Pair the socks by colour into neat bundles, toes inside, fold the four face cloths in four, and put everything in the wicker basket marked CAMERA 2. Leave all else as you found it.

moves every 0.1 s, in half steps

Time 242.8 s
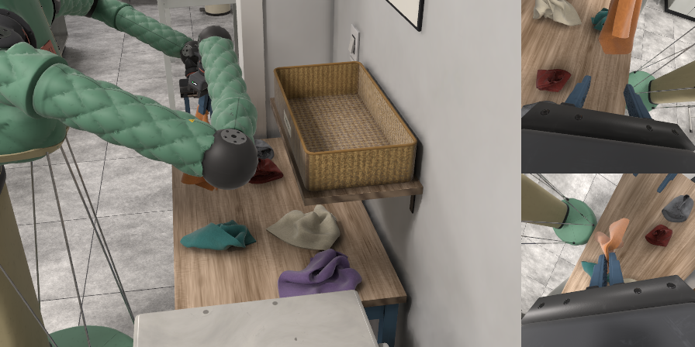C530 R455689655479596518565500576006e474650520 L448718702508571430401500489060e346653817

hold
hold
hold
hold
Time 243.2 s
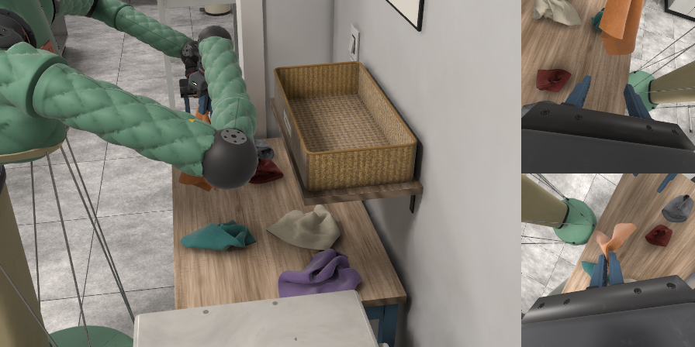C530 R455689656479596518565500576006e474650520 L448718703508571430401500489060e346653817

hold
hold
hold
hold
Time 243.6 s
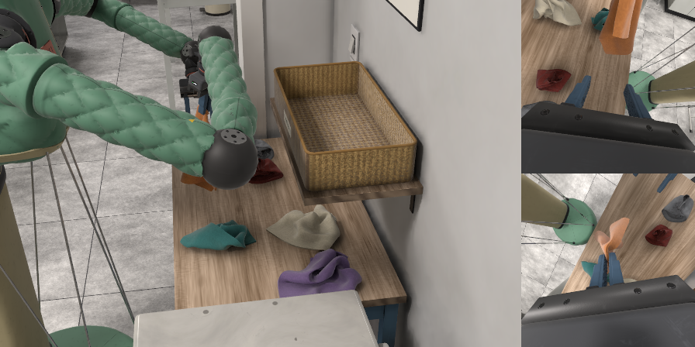C530 R455689655479596518565500576006e474650520 L448718703508571430401500489060e346653817

hold
hold
hold
hold
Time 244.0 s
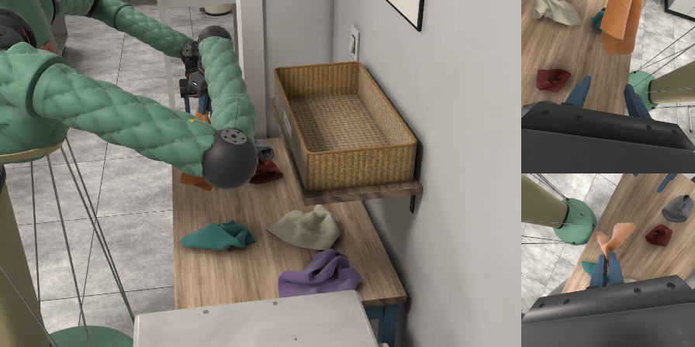C530 R455689655479596518565500576006e474650520 L448718703508571430401500489060e346653817

hold
hold
hold
hold
